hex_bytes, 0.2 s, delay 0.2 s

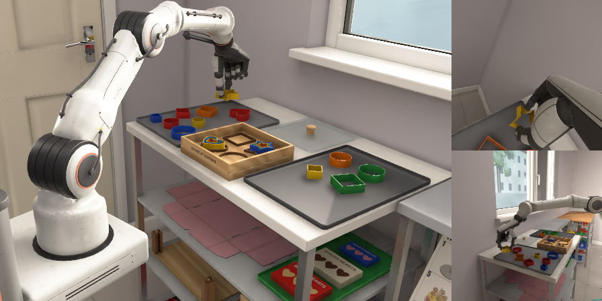R 10 466 1645, 0 100 2, 36 -2 93, 24, tips 22 34 176, 22 97 178, 9 62 98, -14 58 88, -30 56 79. Base. Camera 1391, 1 39 92, 100 -3 0

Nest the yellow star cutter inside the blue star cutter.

6CF64F7E18057F8851EF58008008008008008008008007E77FA8047E87F98077EC800800800
